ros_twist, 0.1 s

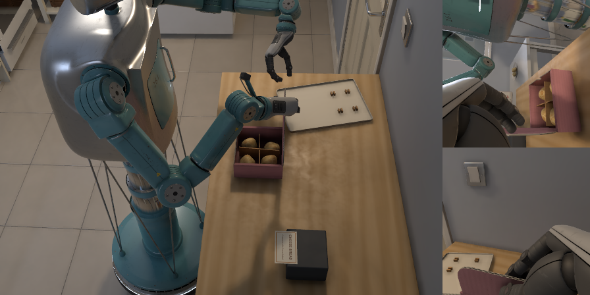R 487 -19 257, 8 67 -74, 100 -6 5, 0, tips 15 37 125, 21 51 126, 4 52 126. L 484 191 191, 34 -52 -78, 72 68 -14, 35, tips 15 -22 124, 21 -72 125, 5 -72 125. Base. Camera 430 -1081 1309, -9 65 -76, 100 7 -5

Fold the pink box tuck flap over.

right_twist: {linear: {x: 0.000, y: 0.000, z: 0.000}, angular: {x: 0.00, y: 0.00, z: 0.00}}
right_gripper: {position: 0.000}
right_thumb: {thumb_x: 0.005, thumb_y: 0.031, thumb_z: -0.017}
right_index: {index_x: -0.001, index_y: -0.017, index_z: -0.011}
right_middle: {middle_x: 0.000, middle_y: -0.010, middle_z: -0.006}
left_twist: {linear: {x: 0.000, y: 0.000, z: 0.000}, angular: {x: 0.00, y: 0.00, z: 0.00}}
left_gripper: {position: 0.035}
left_thumb: {thumb_x: 0.000, thumb_y: 0.000, thumb_z: 0.000}
left_index: {index_x: 0.000, index_y: 0.000, index_z: 0.000}
left_middle: {middle_x: 0.000, middle_y: 0.000, middle_z: 0.000}
cmd_vel: {linear: {x: 0.000, y: 0.000}, angular: {z: 0.00}}
